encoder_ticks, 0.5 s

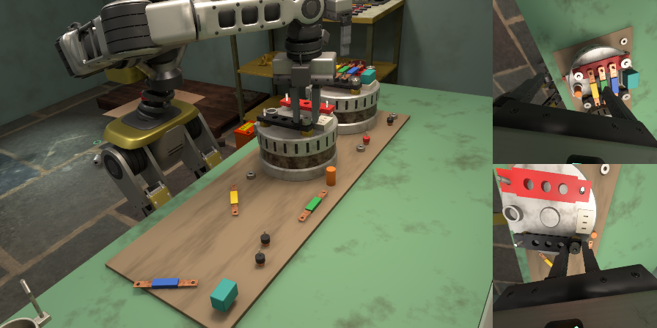R joints 107 16 -102 74 -72 88 -54, 505 -54 992, 0 0 -100, 94 35 0, 26. L joints 119 62 -103 112 -72 97 -69, 390 270 1032, 0 0 -100, 88 -48 0, 110. Torso joints 370. Base. Camera 890 -689 1338, -56 64 -52, 79 61 -10
3266,2226,889,2893,1224,3050,1437,26,3405,2749,881,3317,1225,3154,1258,110,370,0,0,2048

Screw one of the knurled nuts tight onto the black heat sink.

3265,2226,890,2892,1223,3050,1426,14,3405,2749,881,3317,1225,3154,1258,110,370,0,0,2048
